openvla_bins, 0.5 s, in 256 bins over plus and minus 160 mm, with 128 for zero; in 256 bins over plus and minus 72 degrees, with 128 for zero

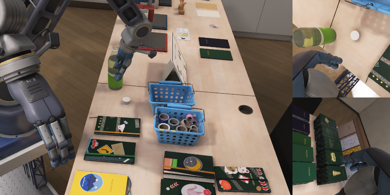R -160 69 555, -7 79 61, 67 49 -56, 81, tips 13 -10 103, 18 89 104, 3 90 105, -11 90 102. L -100 -71 1166, -42 91 8, 7 12 -99, 81, tips 13 11 103, 20 -89 104, 5 -89 105, -8 -34 55. Camera 839, 7 -79 -61

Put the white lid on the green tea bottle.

128 128 128 128 128 128 255 128 128 128 128 128 128 128 128 128 128 128 128 132 135 167 158 103 108 255 128 128 128 128 128 128 128 128 128 128 128 128
